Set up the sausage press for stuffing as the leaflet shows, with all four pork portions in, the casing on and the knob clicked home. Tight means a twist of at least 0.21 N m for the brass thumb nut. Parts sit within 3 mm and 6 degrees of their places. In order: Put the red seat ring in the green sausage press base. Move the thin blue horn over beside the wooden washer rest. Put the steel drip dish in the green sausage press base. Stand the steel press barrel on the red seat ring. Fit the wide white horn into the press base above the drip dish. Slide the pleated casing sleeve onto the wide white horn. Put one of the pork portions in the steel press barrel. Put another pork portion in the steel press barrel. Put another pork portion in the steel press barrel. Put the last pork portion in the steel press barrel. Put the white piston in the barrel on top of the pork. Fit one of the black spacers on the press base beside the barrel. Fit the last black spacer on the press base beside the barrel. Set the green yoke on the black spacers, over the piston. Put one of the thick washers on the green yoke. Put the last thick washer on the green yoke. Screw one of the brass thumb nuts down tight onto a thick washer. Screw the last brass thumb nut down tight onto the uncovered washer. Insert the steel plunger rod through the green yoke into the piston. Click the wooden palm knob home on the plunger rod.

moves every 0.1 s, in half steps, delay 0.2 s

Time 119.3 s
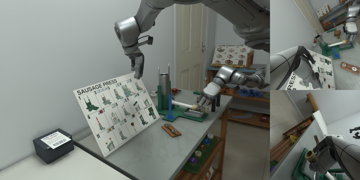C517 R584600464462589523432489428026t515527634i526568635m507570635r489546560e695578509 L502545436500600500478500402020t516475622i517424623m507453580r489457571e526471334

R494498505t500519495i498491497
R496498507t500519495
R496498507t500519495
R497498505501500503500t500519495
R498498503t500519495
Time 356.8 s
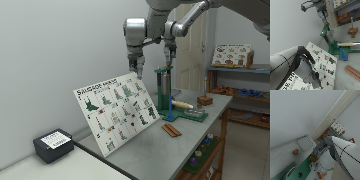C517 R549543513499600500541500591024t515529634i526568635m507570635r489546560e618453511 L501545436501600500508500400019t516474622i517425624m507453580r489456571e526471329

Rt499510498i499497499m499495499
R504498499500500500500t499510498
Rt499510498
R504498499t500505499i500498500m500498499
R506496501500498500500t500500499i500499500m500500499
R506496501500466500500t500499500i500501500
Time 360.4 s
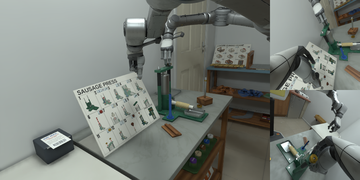C517 R549543513500600500463500407031t515527634i526574636m506574635r489544572e641480542 L501545436501600500508500400019t516474622i517425624m507453580r489456571e526471328

R503498500500504500500t500499500i500494500m500495500
R503498500500506500500t500503499i499498499m500499499
R503498500500510500500t501509498i499496498m500497498r500500498
R504498502501518502500t501515496i499495497m500495497r500500497
R504498502501534502500t501515496i499494498r500500497
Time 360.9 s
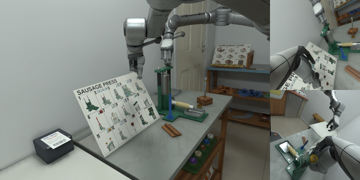C517 R549543513501600500458500409026t515528634i526569636m506571635r489544571e642479542 L501545436501600500508500400019t516474622i517425624m507453580r489456571e526471328

R504498499500552500500t501514497i499493499m500493498r500500497e531462504
R503498500500570500500t501513497i498492499r500500497
R503498500501582502500t501513497r500500497e527406476
R503498500501574502500t501513497r500500497
R503498500500558503500t501513497r500501497
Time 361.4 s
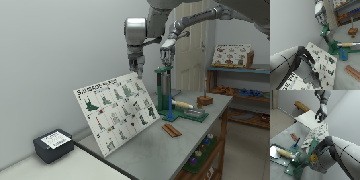C517 R549543513501600500421501438024t515530634i526570636m507571635r489544567e650470543 L502544436501600500508500400019t516474622i517425624m507453580r489456571e526471329

R501498502501550502500t501513496r500501497e481418446
R504498502501548502500t501514496m500494498r500501497e488454469
R506500501500554500500t501514496e508520517
R506500501500576500500t501514497r500501498
R505500503501596502500t501513497
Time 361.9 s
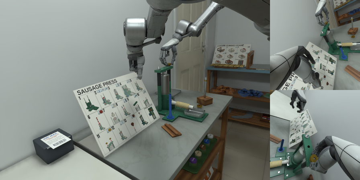C517 R549543513501600500401501486023t515530634i526569636m507571635r489545562e650448532 L501545435501600500508500400019t516474622i517425624m507453580r489456571e526471329

R502500503501604502500t500512497r499501499e456516489
R501500502501606502500t500512497i499492497
R501498502503608500500t501512496m499493497e418486447
R502498503502608499500t501513497i499493498
R504498502502606499500t501514496i499494498e412490429
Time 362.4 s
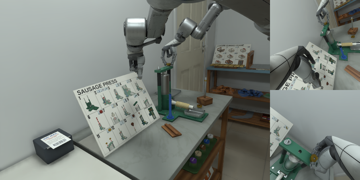C517 R549543513499600499428500570023t515530634i526569636m507571635r489546560e644454533 L501545435501600500508500400019t516474622i517425624m507453580r489456571e526471329

R506498501502606499500t501514496
R506498501502608499500t501515496m500495498e418508427
R506498501500600497500t501515496e425508427
R504498499500580497500t501514497i499496499
R504498499502556499500t501515497
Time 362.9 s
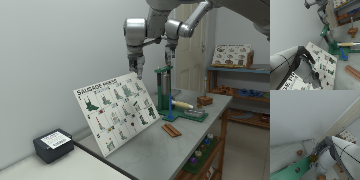C517 R549543513499600500520501598023t515529634i526568635m506570635r488546560e623452516 L501545436501600500508500400019t516474622i517425624m507453580r489456571e526471329

R506498501502528499500t501514496
Rt501514496i498495498
Rt501514496
Rt501514496
Rt500509498i500496499m500496499
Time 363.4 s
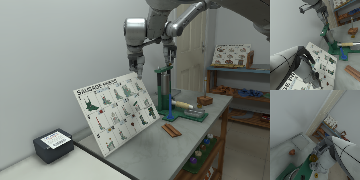C517 R549543513500600500552500585023t515530634i526568635m506570635r488546560e615454508 L501545436501600500508500400019t516474622i517425624m507453580r489456571e526471329

R506496501t500502500i500499500m500499500
R506494501500486500500t500499500i500501500m500501500
R506496501500444500500
R504498499500406500500i500501500m500502500e549480543
R506500501498390501500t500501500i500502500m500502500
R504500499498386501500t500498500i500504500m500504500e573492565
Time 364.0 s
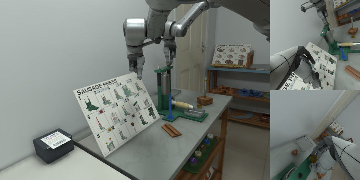C517 R549543513501600501528499596028t515527634i526570635m506571635r488546560e617453510 L501545436501600500508500400019t516474622i517425624m507453580r489456571e526471329

R503502498498386501500t499495500i500507500m500505500r500499504
R503500498498386501500r501497507e585514573
R504498499497386502500t500498499r501498508
R506498498497386502500t500501500m500501500r500499506e581526561
R506498498497386502500t500501500r500500504
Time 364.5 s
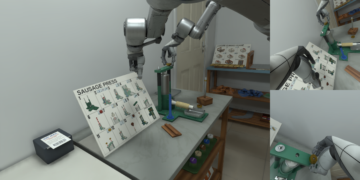C517 R549543513501600501432500573038t514523634i526577635m507577635r489544565e637451527 L502545436501600500508500400019t516474622i517425624m507453580r489456571e526471329

R506498498498396501500e539494515
R503496498498422504500r500500502e511474489
R502494496498446504500
R502496499498456501500e476458460
R500496500498460501500e482488484
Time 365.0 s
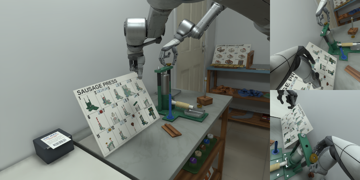C517 R549543513501600500400501495038t514523634i526578635m507577635r489544571e651451534 L502545436501600500508500400019t516474622i517425624m507453580r489456571e526471329

R500496500500462503500
R504500499500452500500
R507500502502436499500
R507498502499426498500e489616547
R503498498499412498500
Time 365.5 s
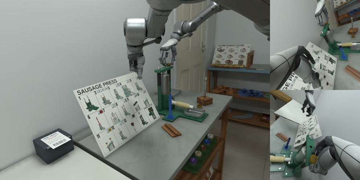C517 R549543513500600501411500455038t514523634i526578635m507577635r489544571e650455536 L502544436501600500508500400019t516474622i517425624m507453580r489456571e526471329

R502498496499400498500
R503498498497424500500
R504500499497466500500
hold
R506498501
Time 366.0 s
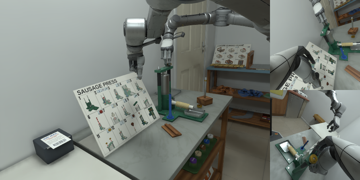C517 R549543513499600499463499407038t514523634i526578635m507577635r489544571e643480542 L501545436501600500508500400019t516474622i517425624m507453580r489456571e526471328

hold
hold
R503500500502502499500t500502500i500498500m500498500
R503498500502504499500t501505500i500496500m500496500
R503496500500504500500i500496500m500496500
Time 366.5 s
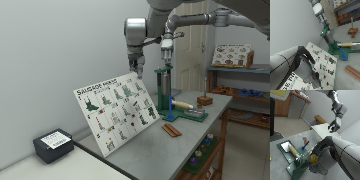C517 R549543513500600499464499407038t514524634i526578635m507577635r489544571e641481542 L501545436501600500508500400019t516474622i517425624m507453580r489456571e526471328

R504498499500504500500t501504500i500496500m500496500
R504500499500504500500t501504500i500496500m500496500
R503498500501506502500t500499500i500496500m500496500
Ri500496500m500496500
R503498500498506501500i500498500m500501500
